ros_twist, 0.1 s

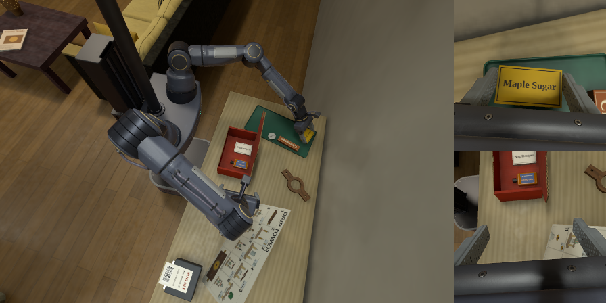R 444 -354 303, 1 54 -84, 100 -3 0, 110. L 775 104 28, 59 -28 -76, -43 -90 0, 82. Base. Camera 415 -535 1027, -5 41 -91, 98 21 4

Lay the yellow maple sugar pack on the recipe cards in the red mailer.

right_twist: {linear: {x: 0.000, y: 0.000, z: 0.000}, angular: {x: 0.00, y: 0.00, z: 0.00}}
right_gripper: {position: 0.110}
left_twist: {linear: {x: -0.094, y: 0.037, z: 0.192}, angular: {x: 0.00, y: 0.01, z: 0.04}}
left_gripper: {position: 0.080}
cmd_vel: {linear: {x: 0.000, y: 0.000}, angular: {z: 0.00}}
